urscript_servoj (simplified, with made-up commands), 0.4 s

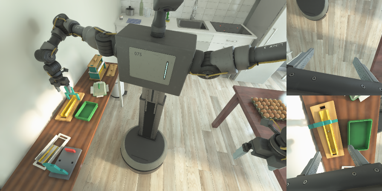R joints 83 113 -113 114 -62 -9 75, 156 -627 207, 0 0 -100, -24 97 0, 76. L joints -17 129 6 124 -56 22 138, 377 479 433, 0 0 -100, 0 100 0, 110. Torso joints 917. Base. Camera 668 116 936, -67 -18 -72, -31 95 5
right: servoj([1.4493, 1.9650, -1.9679, 1.9928, -1.0804, -0.1618, 1.3108])
right: rq_move(80)
left: servoj([-0.2992, 2.2442, 0.0973, 2.1600, -0.9827, 0.3819, 2.4151])
left: rq_move(0)
set_torso([0.917])
set_base([0.000, 0.000, 0.0000])

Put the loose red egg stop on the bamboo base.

right: servoj([1.4391, 1.6488, -1.9311, 2.0574, -1.1237, -0.2149, 1.6891])
left: servoj([-0.3017, 2.2450, 0.0984, 2.1584, -0.9819, 0.3825, 2.4152])
set_base([0.000, 0.000, 0.0002])
